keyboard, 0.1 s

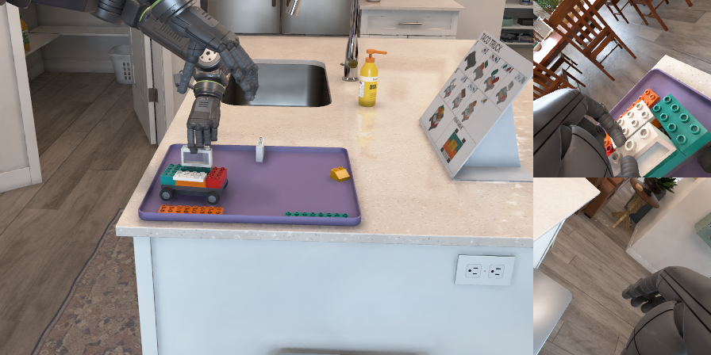R -68 249 893, 0 100 0, 99 0 -15, 81, tips 13 -10 103, 18 89 104, 3 90 105, -11 90 102, -24 88 86. L -139 496 1282, -1 100 0, 15 0 99, 5, tips 16 -26 90, 16 -49 92, 6 -38 52, -8 -36 47, -18 -35 43. Base. Camera 588, 0 40 92, 100 -1 0

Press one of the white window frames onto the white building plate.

L> f1 x5
